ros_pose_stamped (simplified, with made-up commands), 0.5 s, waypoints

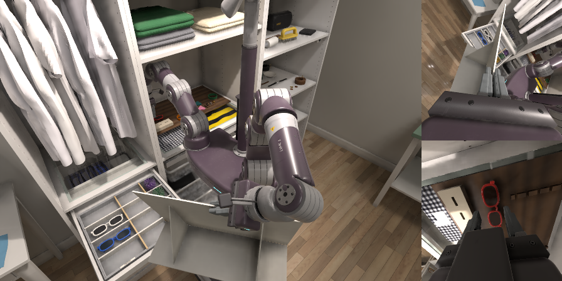R 45 -701 137, 0 -3 -100, -3 -100 3, 53. L 327 283 462, 23 -72 -65, -70 -59 40, 7. Base. Camera 549 562 959, -47 -62 -63, -78 63 -4
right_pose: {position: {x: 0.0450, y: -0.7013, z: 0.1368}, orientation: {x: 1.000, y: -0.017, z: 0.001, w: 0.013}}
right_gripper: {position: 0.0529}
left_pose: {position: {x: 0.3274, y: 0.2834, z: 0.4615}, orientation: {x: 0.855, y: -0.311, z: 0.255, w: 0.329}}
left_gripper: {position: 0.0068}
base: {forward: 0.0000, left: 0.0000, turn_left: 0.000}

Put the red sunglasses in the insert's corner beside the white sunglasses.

right_pose: {position: {x: 0.0376, y: -0.7064, z: 0.0868}, orientation: {x: 1.000, y: -0.017, z: 0.001, w: -0.003}}
left_pose: {position: {x: 0.3271, y: 0.2836, z: 0.4621}, orientation: {x: 0.854, y: -0.310, z: 0.255, w: 0.331}}
left_gripper: {position: 0.0000}
base: {forward: 0.0000, left: -0.0002, turn_left: 0.000}
